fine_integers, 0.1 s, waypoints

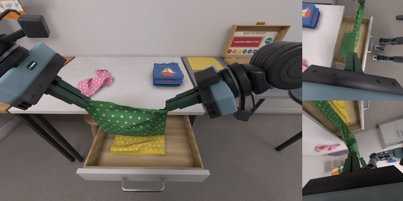R 440 -51 999, 10 83 -56, -99 12 0, 2. L 434 161 1016, 19 -50 -84, -97 2 -23, 2. Base. Head 0 42. Camera 232 0 1201, 74 0 -67, 0 -100 0
44044,-5095,99931,-15167,17037,8062,229,43354,16097,101593,19224,-20837,7675,189,0,0,0,1,7326

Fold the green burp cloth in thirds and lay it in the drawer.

45724,-5093,101870,-15052,17235,7967,144,45170,16095,103434,19286,-20911,7702,0,-11,3,1,1,7319
